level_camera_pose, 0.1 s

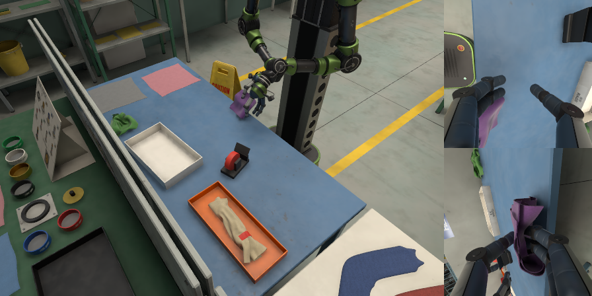R 90 870 1204, -68 52 -51, 42 85 31, 1, tips 0 -9 144, 12 10 146, -12 9 146. L 114 840 1034, -24 95 -19, -74 -31 -59, 40, tips 0 29 146, 12 -28 147, -12 -28 147. Base. Camera 944, -2 72 69, 100 3 0
R522718551432552449542585531001t500500500i500500500m500500500 L529710508476595481426469441040t500500500i500500500m500500500 B500500500

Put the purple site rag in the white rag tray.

R519709550432553450542585532000t500513494i500490496m500487495
